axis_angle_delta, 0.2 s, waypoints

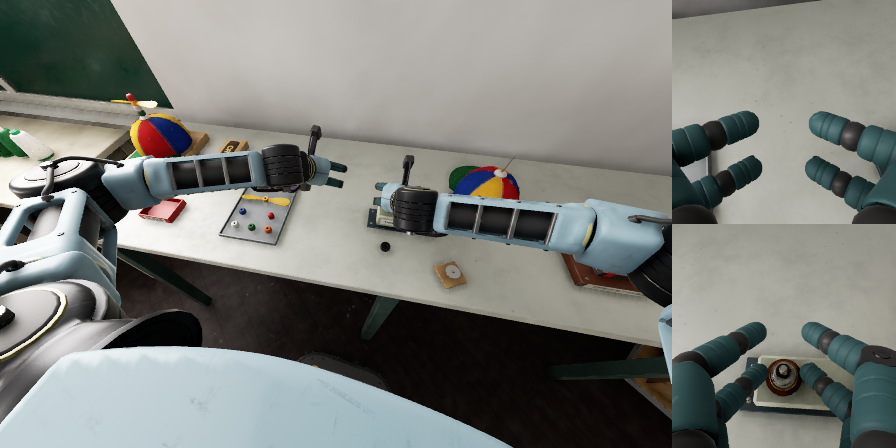R 559 -2 109, 75 14 -64, 18 -98 0, 25, tips 19 -20 131, 19 21 131, -19 21 131, -19 -21 131. L 563 188 135, 76 -8 -65, -10 -100 0, 30, tips 19 23 109, 19 -23 109, -19 -23 109, -19 23 109. Base. Head 17 54. Camera 124 23 544, 56 17 -81, 30 -96 0

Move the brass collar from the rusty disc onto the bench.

right position: 0.0 0.0 -0.2; rotation: -0.92 0.38 -0.10 0.2; gripper: 0.8; thumb: 0.0 0.6 0.0; index: 0.0 -0.6 0.0; middle: 0.0 -0.6 0.0; ring: 0.0 0.7 0.0
left position: 0.0 -0.1 0.0; rotation: 0.99 -0.13 0.01 0.1; gripper: 3.0; thumb: 0.0 0.0 0.0; index: 0.0 0.0 0.0; middle: 0.0 0.0 0.0; ring: 0.0 0.0 0.0
base: 0.0 0.1 0.0
head: -0.1 -0.2
